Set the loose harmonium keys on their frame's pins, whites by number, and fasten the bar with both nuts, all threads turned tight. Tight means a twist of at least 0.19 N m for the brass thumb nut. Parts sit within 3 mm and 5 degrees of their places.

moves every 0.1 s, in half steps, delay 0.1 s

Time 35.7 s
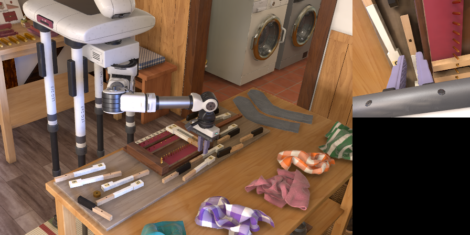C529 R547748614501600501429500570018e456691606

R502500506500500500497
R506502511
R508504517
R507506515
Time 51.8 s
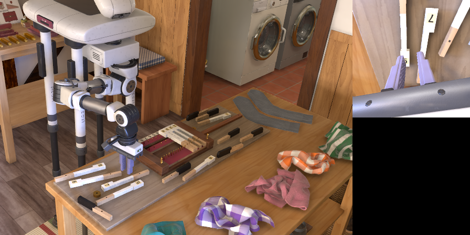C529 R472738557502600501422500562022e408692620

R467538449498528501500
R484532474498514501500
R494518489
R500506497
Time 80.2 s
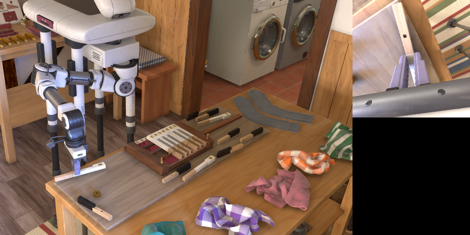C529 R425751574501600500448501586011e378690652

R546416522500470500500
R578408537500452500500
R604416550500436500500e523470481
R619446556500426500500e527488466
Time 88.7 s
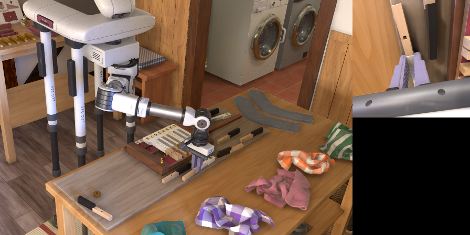C529 R541754592501600501423500564011e451688607

R487422506500484500500
R467434516500462500500
R444460526500438500500
R425484534501418502500e424512507
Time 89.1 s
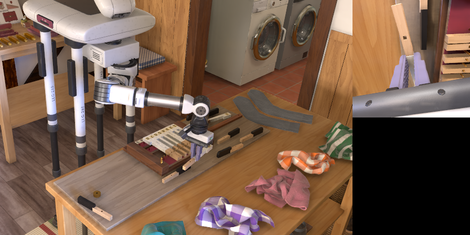C529 R535740594501600500411501547011e444682610

R417494538501406502500
R414500540501402502500
R414500540500402500500
R417500540500406500500
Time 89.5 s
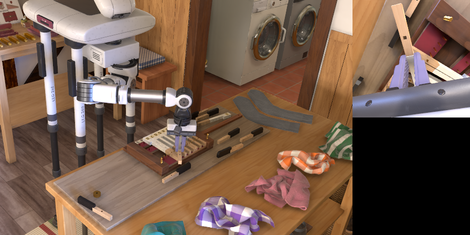C529 R518739602501600500402501480011e425687613

R426502536501416502500
R446506525501438502500
R468512515503462500500e468528508
R486516508501482502500e487522500
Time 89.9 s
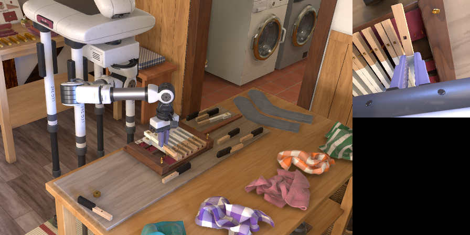C529 R504739609501600499426501432011e413693616

R495516504
R500510500
hold
hold
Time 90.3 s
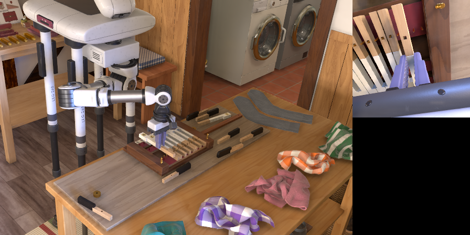C529 R503742609501600500430500429011e413695616

hold
R500502500502500499500
R499504498
R499510498
R500512500
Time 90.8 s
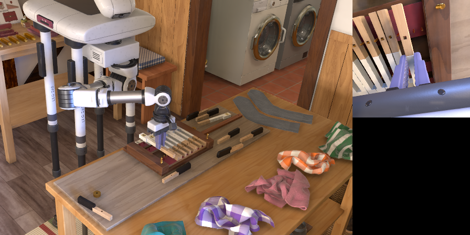C529 R503743609501600501430501429011e413696616

R501514502
R500516500
R500516500
R500516500
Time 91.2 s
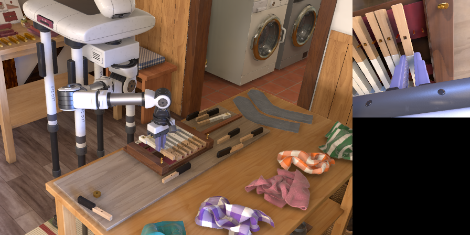C529 R503746609501600501430501429011e413697615

R500514500
R501512502
hold
R500502500
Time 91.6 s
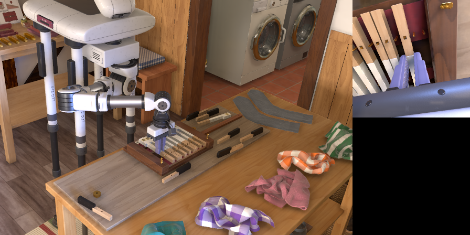C529 R503749609501600501430501429011e412698615

hold
hold
R500502500500500500510
R500502500500500500504
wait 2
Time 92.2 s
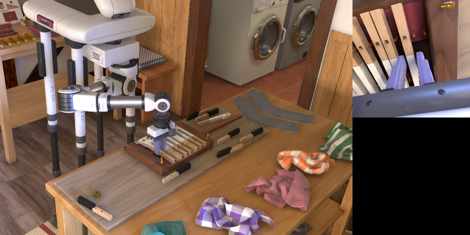C529 R503749609501600501430501429021e412698615

hold
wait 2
R500486500
R500472500500498500500
R502458503500492500500
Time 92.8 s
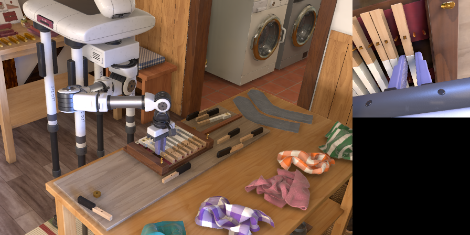C529 R503747609501600500430501429015e413697616

R509452511500484500507
R518466526500460500500
R529488543500436500500
R539500556500414500500
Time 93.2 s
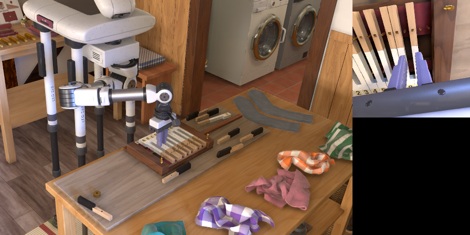C529 R506739613501600500447501415022e417695614

R544500562501402502500e554500478
R547500565501396502500e559486481
R547500565500396500500
R547500565500396500500
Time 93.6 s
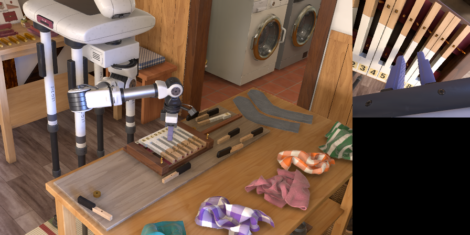C529 R515739627500600501516501401022e429694609

R547500565500396500500e575506481
R548500567500396500500e571482490
R548500567500396500500e575488491
R547500565501396502500
